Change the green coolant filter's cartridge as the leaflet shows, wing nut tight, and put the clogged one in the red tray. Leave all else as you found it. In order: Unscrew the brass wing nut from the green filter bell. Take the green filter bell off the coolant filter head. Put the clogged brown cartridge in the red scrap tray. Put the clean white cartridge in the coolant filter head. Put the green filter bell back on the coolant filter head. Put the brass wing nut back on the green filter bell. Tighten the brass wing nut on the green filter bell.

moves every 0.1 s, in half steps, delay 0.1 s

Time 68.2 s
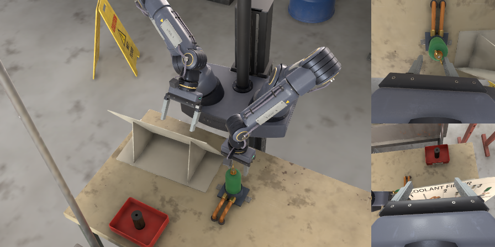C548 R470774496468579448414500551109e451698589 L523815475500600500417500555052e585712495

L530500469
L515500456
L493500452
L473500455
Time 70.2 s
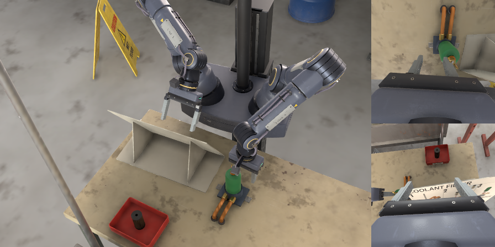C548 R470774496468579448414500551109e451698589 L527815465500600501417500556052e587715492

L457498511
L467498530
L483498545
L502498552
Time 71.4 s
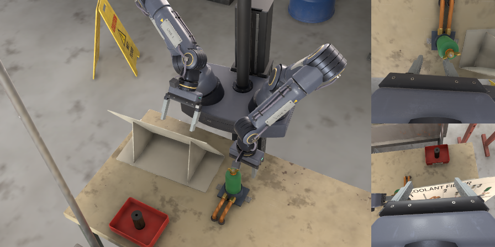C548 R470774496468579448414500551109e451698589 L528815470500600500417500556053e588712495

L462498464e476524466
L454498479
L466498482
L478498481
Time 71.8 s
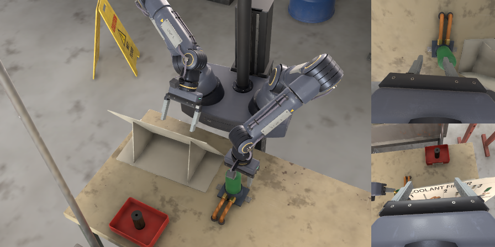C548 R470774496468579448414500552109e451698589 L522815462500600501417500556052e584717489

L471500500
L458500523
L466500526
hold
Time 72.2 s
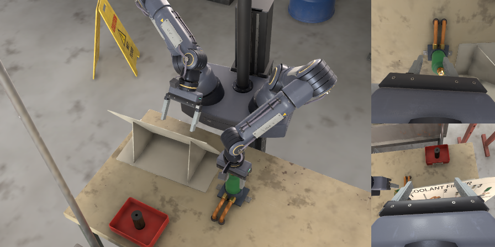C548 R470774496468579448414500551109e451698589 L516816462500600500417500556052e579718487

hold
hold
hold
hold
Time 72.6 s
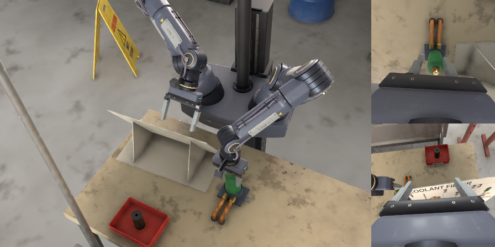C548 R470774496468579448414500551109e451698589 L514816463500600500417500556052e578718487

hold
L502498501
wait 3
L512500539
L521502571500500500460
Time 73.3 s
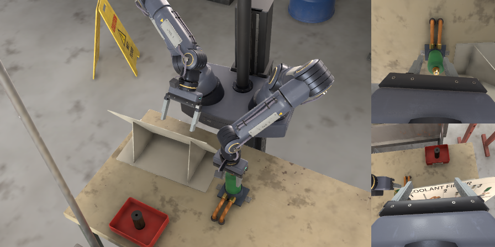C548 R470774496468579448414500551109e451698589 L514816464500600500417500555052e578718487

L518500561500500500460
L507500525500500500460
L501500502500500500460
L500500500500500500465
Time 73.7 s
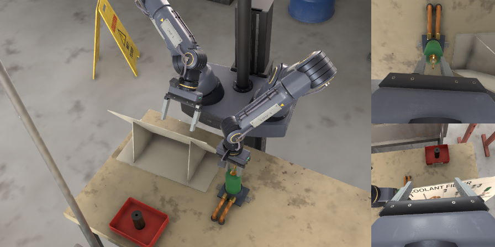C548 R470774496468579448414500551109e451698589 L517816473500600500417500556028e580714491

hold
hold
hold
L502500501500506500500
L502500501500534500500
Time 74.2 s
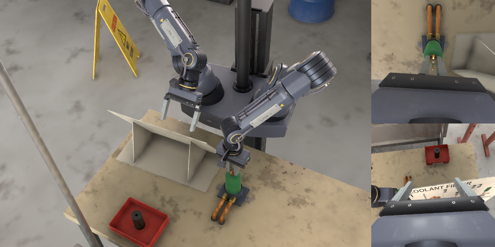C548 R470774496468579448414500551109e451698589 L517816473500600500417500556016e580714491

L502500501500568500500e515518484
L502500501500590500500
L502500501500602500500
L502500501500604500500
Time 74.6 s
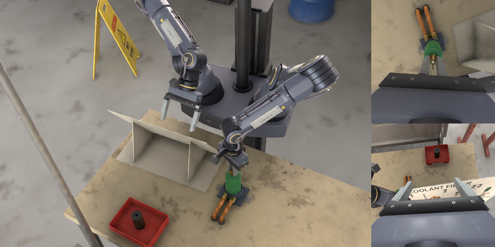C548 R470774496468579448414500551109e451698589 L517816473500600500446500584016e582717489

L502500501500608500500e516526480
L502500499498606499500
L502502499498606499500
L501502498498610499500e515528477
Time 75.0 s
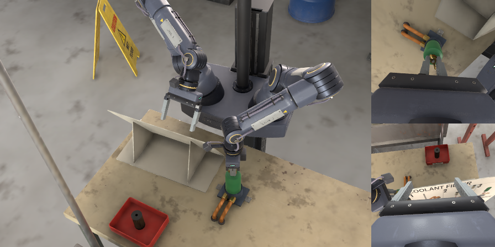C548 R470774496468579448414500551109e451698589 L517816473500600501518499598015e586722485

L501502498498604499500
L501502498498584499500
L501502498498564499500
L501502498500538500500
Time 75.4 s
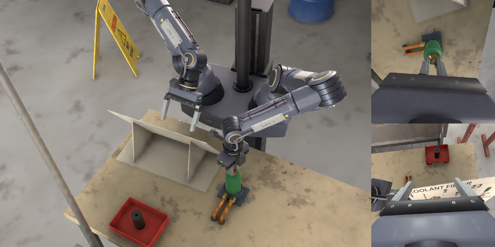C548 R470774496468579448414500551109e451698589 L517816473500600500576500564016e588726482

L501502498499520502500
hold
hold
L501502498498508499535
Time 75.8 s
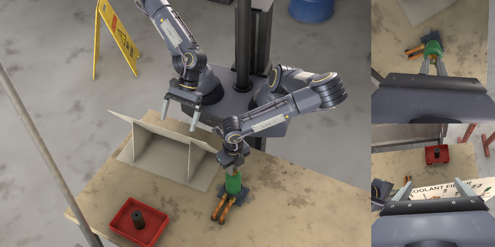C548 R470774496468579448414500551109e451698589 L517816473500600500585500553017e589727481

hold
hold
hold
L499498504499504502500
hold
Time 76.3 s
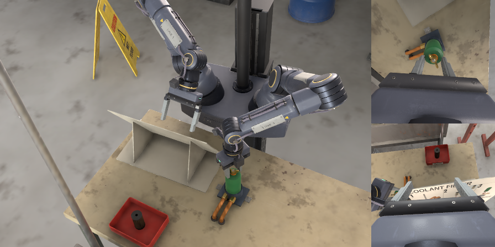C548 R470774496468579448414500552109e451698589 L517816473500600500586500551050e588727481

L501496502
L501484502
L501466502500500500504
L506446500498500501500e517482521
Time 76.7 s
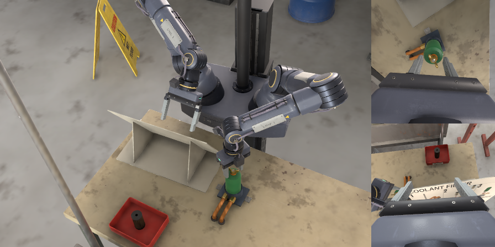C548 R470774496468579448414500551109e451698589 L517815473500600500586500550052e589727482

L517434499495500503521
L540434493489500509500
L560438488482500513530
L575444486477500516500
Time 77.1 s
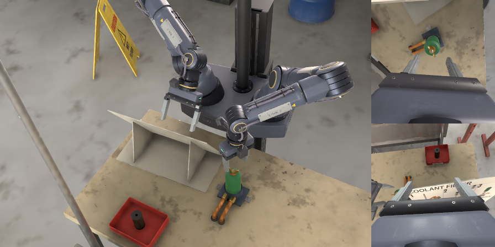C548 R470774496468579448414500551109e451698589 L521803472496600496586505550073e596720490

L577450486478500519517
L570458487481500515500e544446631
L557466489482500512506e504446626
L542476491487500509500e467446617
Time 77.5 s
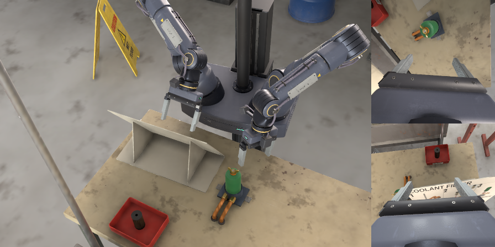C548 R470773496468579448414500551109e451698589 L536792469484597480584524548104e609708516

L530484498492500506500e417442616
L517490499495500503500e412456583
L507492498
hold
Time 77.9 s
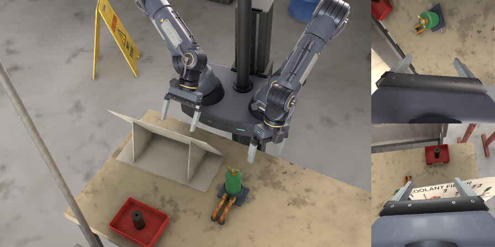C548 R470774496468579448414500552109e451698589 L543788467480594473583531546110e596697539

L502498501
hold
hold
hold
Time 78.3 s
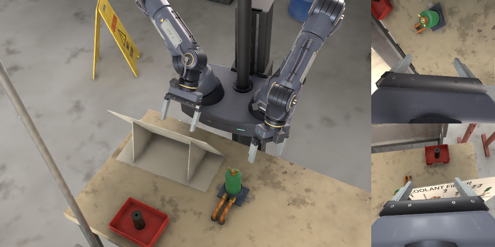C548 R470774496468579448414500551109e451698589 L543788467480594473583531546110e595696540

hold
hold
hold
hold
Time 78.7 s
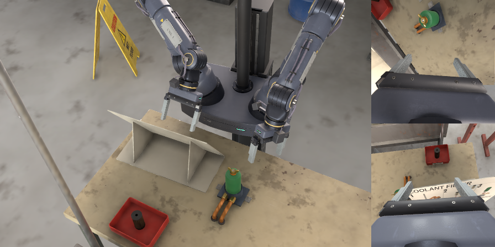C548 R470774496468579448414500551109e451698589 L543788467480594473583531546110e595696539

hold
hold
hold
